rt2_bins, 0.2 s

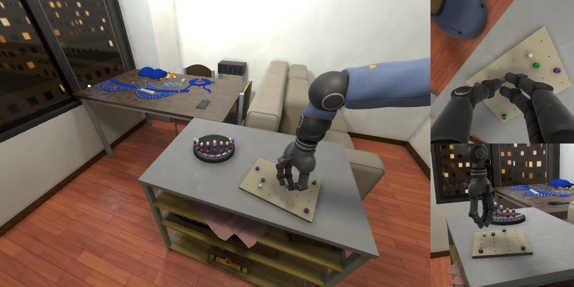R 592 -224 104, 2 1 -100, 91 41 3, 0, tips 0 -12 176, 15 14 179, -15 5 176. Base. Camera 141 2 623, 79 8 -61, 9 -100 0

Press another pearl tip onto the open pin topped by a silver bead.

0 158 152 134 130 126 118 255 128 128 128 128 128 128 128 128 128 128 128 128
